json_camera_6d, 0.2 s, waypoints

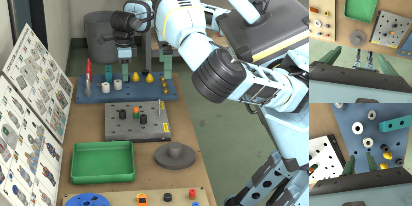R -108 -101 1895, 0 89 46, -9 -46 88, 34. L 30 -104 1436, 0 89 47, -9 -46 88, 110. Base. Camera 855, 0 -89 -46
{"right": {"position": [-0.108, -0.101, 1.895], "rotation": [-0.996, 0.041, -0.079, -0.089, -0.460, 0.884], "gripper": 0.034}, "left": {"position": [0.030, -0.104, 1.436], "rotation": [-0.996, 0.043, -0.076, -0.087, -0.463, 0.882], "gripper": 0.110}, "base": [0.000, 0.000, 0.000]}

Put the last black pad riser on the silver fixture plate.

{"right": {"position": [-0.108, -0.128, 1.971], "rotation": [-0.996, 0.042, -0.074, -0.085, -0.462, 0.883], "gripper": 0.034}, "left": {"position": [0.030, -0.104, 1.436], "rotation": [-0.996, 0.043, -0.075, -0.087, -0.463, 0.882], "gripper": 0.110}, "base": [0.000, -0.001, 0.000]}
